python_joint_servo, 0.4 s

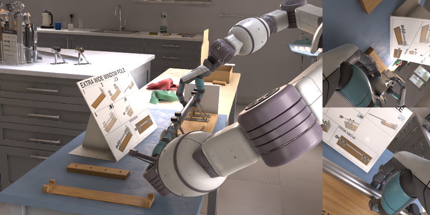R joints 135 57 -124 122 51 -49 70, 683 -208 112, 0 0 -100, 98 21 0, 22, tips 21 37 153, 34 79 154, 9 79 154. L joints 76 76 -88 108 11 40 -152, 590 234 102, 12 -86 49, -40 41 82, 43, tips 22 -25 153, 34 -88 155, 9 -88 155. Torso joints 435. Base. Camera 93 1379 533, 40 -88 -26, -91 -42 3
right.servo_j([2.365, 1.003, -2.171, 2.123, 0.895, -0.859, 1.215])
right.gripper.move(0.022)
right.move_thumb(0.021, 0.037, 0.153)
right.move_index(0.034, 0.079, 0.154)
right.move_middle(0.009, 0.079, 0.154)
left.servo_j([1.334, 1.322, -1.529, 1.876, 0.193, 0.691, -2.657])
left.gripper.move(0.043)
left.move_thumb(0.022, -0.025, 0.153)
left.move_index(0.034, -0.088, 0.155)
left.move_middle(0.009, -0.088, 0.155)
torso.move(0.435)
base.move(0.000, 0.000, 0.000)

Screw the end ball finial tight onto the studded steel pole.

right.servo_j([2.366, 1.007, -2.173, 2.119, 0.896, -0.860, 1.211])
right.gripper.move(0.007)
right.move_thumb(0.020, 0.061, 0.144)
right.move_index(0.032, 0.069, 0.151)
right.move_middle(0.008, 0.065, 0.148)
left.servo_j([1.313, 1.316, -1.509, 1.871, 0.210, 0.691, -2.724])
left.gripper.move(0.045)
left.move_thumb(0.023, -0.024, 0.153)
left.move_index(0.034, -0.090, 0.155)
left.move_middle(0.009, -0.089, 0.155)
